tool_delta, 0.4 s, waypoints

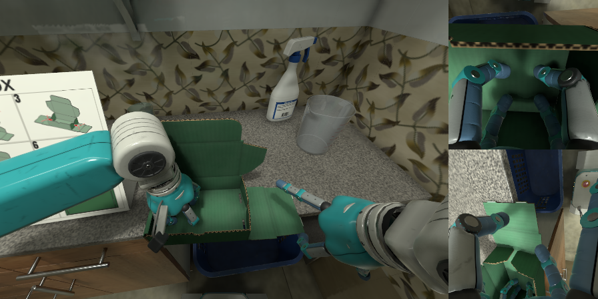R 163 304 116, -4 91 41, -77 23 -59, 46, tips 0 -30 123, 92 0 112, 0 30 123, -92 0 112. L -94 364 170, 5 100 6, -66 8 -75, 40, tips 0 25 125, 28 0 123, 0 -28 123, -28 0 123. Base. Head 0 45. Camera 383, 0 71 71, 100 0 0

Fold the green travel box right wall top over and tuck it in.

R513488504506501478499t500500500i504500497m500500500r498500498 L500500501500500500501t500500501i500500500m500500500r499500501 B500500500 E499500
